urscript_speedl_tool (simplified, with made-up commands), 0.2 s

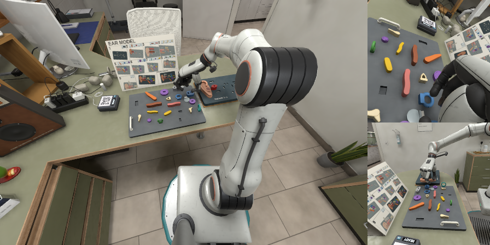R 22 514 574, -3 100 -9, -98 -1 20, 26, tips 24 33 154, 23 100 156, 9 62 106, -14 57 94, -30 55 84. Camera 602, 0 83 56, 100 0 0

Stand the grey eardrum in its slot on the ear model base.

speedl(in_tool([-0.005, 0.006, 0.002, 0.09, -0.11, -0.73]), a=5)
rq_move(206)
set_thumb([0.000, 0.000, 0.000])
set_index([0.000, 0.000, 0.000])
set_middle([0.000, 0.000, 0.000])
set_ring([0.000, 0.000, 0.000])
set_little([0.000, 0.000, 0.000])
